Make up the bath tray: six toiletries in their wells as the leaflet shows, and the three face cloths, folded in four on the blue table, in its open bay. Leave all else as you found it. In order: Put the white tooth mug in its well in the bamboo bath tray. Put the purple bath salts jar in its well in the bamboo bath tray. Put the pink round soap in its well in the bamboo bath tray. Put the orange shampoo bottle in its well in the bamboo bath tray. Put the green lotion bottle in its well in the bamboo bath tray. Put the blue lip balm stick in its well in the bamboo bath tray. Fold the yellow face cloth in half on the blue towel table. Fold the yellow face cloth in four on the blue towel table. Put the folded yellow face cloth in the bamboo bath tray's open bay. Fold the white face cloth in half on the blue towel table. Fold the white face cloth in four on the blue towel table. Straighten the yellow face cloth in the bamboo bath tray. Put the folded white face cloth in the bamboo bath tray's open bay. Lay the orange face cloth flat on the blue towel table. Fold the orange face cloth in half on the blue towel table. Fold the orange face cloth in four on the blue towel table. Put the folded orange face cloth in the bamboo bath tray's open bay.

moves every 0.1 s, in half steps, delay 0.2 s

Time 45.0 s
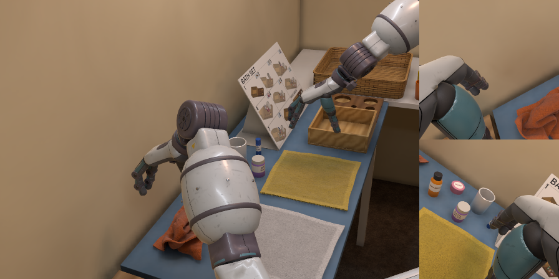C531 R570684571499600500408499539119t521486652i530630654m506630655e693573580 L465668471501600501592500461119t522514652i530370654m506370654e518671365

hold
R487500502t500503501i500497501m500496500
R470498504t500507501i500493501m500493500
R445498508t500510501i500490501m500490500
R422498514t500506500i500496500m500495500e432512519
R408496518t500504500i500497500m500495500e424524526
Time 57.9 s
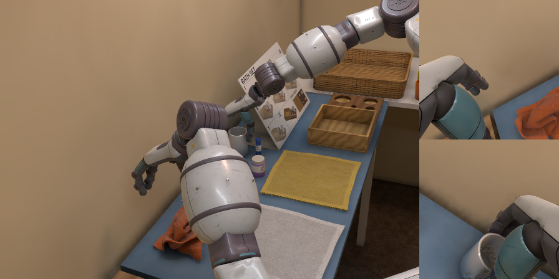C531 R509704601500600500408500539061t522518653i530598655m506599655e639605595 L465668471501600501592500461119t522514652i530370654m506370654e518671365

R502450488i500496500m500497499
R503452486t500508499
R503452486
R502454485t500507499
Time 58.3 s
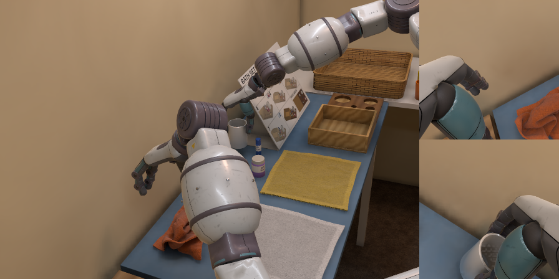C531 R509694599500600500408500539060t522518653i530598654m506599655e642601595 L465668471501600501592500461119t522514652i530370654m506370654e518671365

R501456487
R501466489
R501478494
R501490498
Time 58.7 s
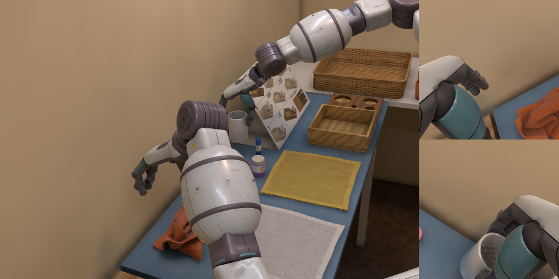C531 R510686596500600500408500539060t522518653i530598655m506599654e644597594 L465668471501600501592500461119t522514652i530370654m506370654e518671365

hold
hold
hold
R518500492
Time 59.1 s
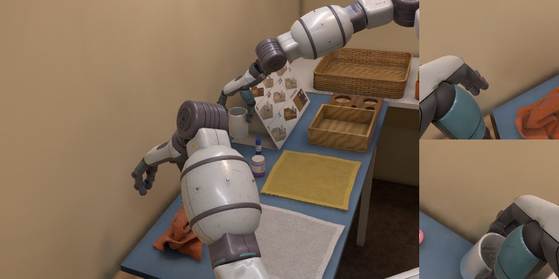C531 R510684595500600500408500539060t522518653i530598655m506599654e644597593 L465668471501600501592500461119t522514652i530370654m506370654e518671365

R541500484
R567498473
R585494467
R596496464500498500500
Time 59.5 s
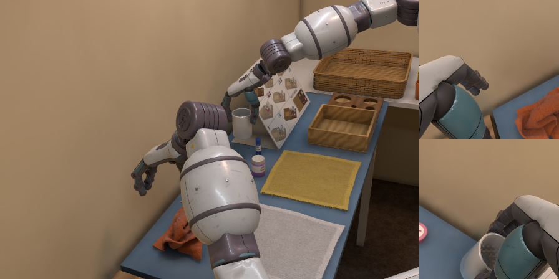C531 R515684593500600500408500539060t522518653i530598655m506599654e647597594 L465668471501600501592500461119t522514652i530370654m506370654e518671365

R596498464
R594500467e592526519
R595500473
R598500484
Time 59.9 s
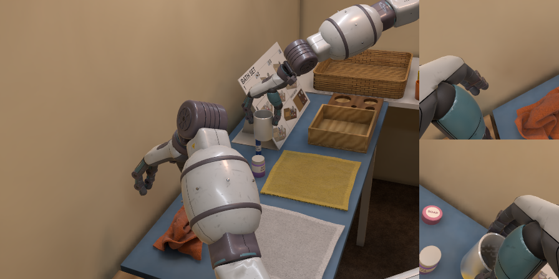C531 R535684585499600500408499539060t522518653i530598655m506599654e669598598 L465668471501600501592500461119t522514652i530370654m506370654e518671365

R600498496
R600500514
R594500532
R585500552
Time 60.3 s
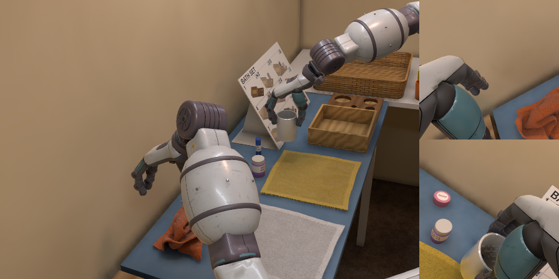C531 R555684584499600500408499538060t522518653i530598655m506599654e691610602 L465668471501600501592500461119t522514652i530370654m506370654e518672365

R577500568
R566502578
R558502585501500498500
R553502589
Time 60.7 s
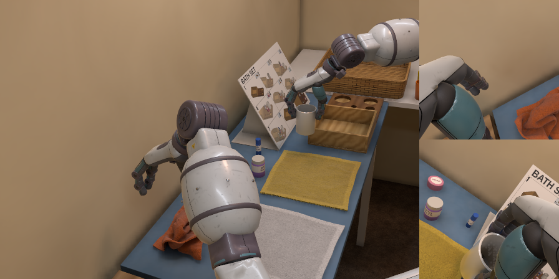C531 R571684596499600499408499538060t522518653i530598655m506599654e710638604 L465668471501600501592500461119t522514652i530370654m506370654e518672365

R552502591e526628487
R551502590e518600485
R552502591e516578484
R552502591e510562485
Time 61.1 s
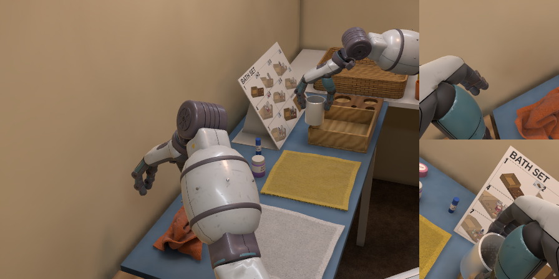C531 R581685613499600500408499538060t522518653i530598655m506599654e715665601 L465668471501600501592500461119t522514652i530370654m506370654e518671365

R552500593e510552485
R550500592e507540488
R551502590e506530490
R551502590e507518492
